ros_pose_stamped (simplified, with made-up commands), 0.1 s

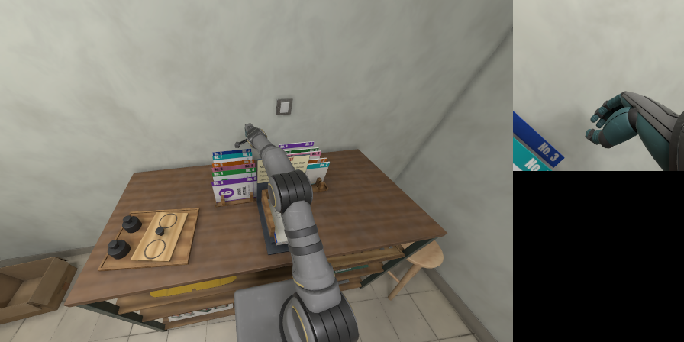R 769 60 251, 54 0 -84, 84 0 54, 12, tips 13 27 104, 18 52 105, 3 52 105. Base. Camera 23 146 695, 73 -13 -67, -17 -99 0
pose: {position: {x: 0.7692, y: 0.0598, z: 0.2511}, orientation: {x: 0.679, y: 0.677, z: 0.202, w: 0.200}}
gripper: {position: 0.0124}
thumb: {thumb_x: 0.0126, thumb_y: 0.0270, thumb_z: 0.1042}
index: {index_x: 0.0180, index_y: 0.0517, index_z: 0.1049}
middle: {middle_x: 0.0031, middle_y: 0.0522, middle_z: 0.1049}
base: {forward: 0.0000, left: 0.0000, turn_left: 0.000}

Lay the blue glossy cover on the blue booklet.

pose: {position: {x: 0.7692, y: 0.0604, z: 0.2515}, orientation: {x: 0.680, y: 0.676, z: 0.202, w: 0.200}}
gripper: {position: 0.0121}
thumb: {thumb_x: 0.0126, thumb_y: 0.0263, thumb_z: 0.1042}
index: {index_x: 0.0181, index_y: 0.0522, index_z: 0.1047}
base: {forward: 0.0001, left: 0.0489, turn_left: 0.000}
